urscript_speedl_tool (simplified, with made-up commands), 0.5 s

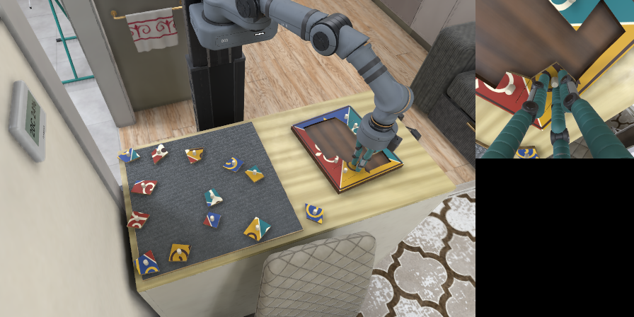R 403 885 627, 0 100 0, 96 0 27, 18. Base. Camera 921, 0 81 59, 100 0 0

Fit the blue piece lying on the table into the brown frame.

speedl(in_tool([-0.001, -0.003, -0.026, 0.00, 0.00, 0.00]), a=5)
rq_move(196)
set_base([0.000, 0.000, 0.000])
